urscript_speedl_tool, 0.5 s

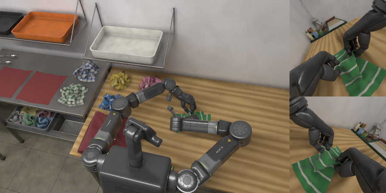R 146 1249 778, 2 97 24, 90 -13 43, 0, tips 17 45 122, 20 60 126, 4 59 125, -13 54 122, -28 56 109. L 141 1249 865, 7 97 -23, -97 13 23, 0, tips 16 -46 121, 22 -59 125, 4 -57 124, -12 -55 122, -28 -56 109. Base. Camera 1293, -8 78 63, 99 10 0

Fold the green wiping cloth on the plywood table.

speedl(in_tool([-0.035, 0.014, -0.065, 0.06, 0.03, -0.24]), a=5) # right
rq_move(255) # right
set_thumb([0.000, 0.000, 0.000]) # right
set_index([0.000, 0.000, 0.000]) # right
set_middle([0.000, 0.000, 0.000]) # right
set_ring([0.000, 0.000, 0.000]) # right
set_little([0.000, 0.000, 0.000]) # right
speedl(in_tool([0.051, -0.011, -0.047, 0.04, -0.03, -0.22]), a=5) # left
rq_move(255) # left
set_thumb([0.000, 0.000, 0.000]) # left
set_index([0.000, 0.000, 0.000]) # left
set_middle([0.000, 0.000, 0.000]) # left
set_ring([0.000, 0.000, 0.000]) # left
set_little([0.000, 0.000, 0.000]) # left
set_base([0.000, 0.000, 0.000])
